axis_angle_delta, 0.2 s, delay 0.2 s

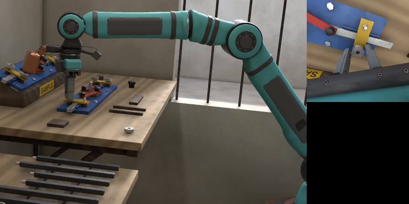R 909 356 49, 0 0 -100, -58 81 0, 35. Camera 250 1839 447, 24 -94 -24, -96 -26 7

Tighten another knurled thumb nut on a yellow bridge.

position: 0.0 0.0 0.0; rotation: 0.01 0.00 1.00 61.7
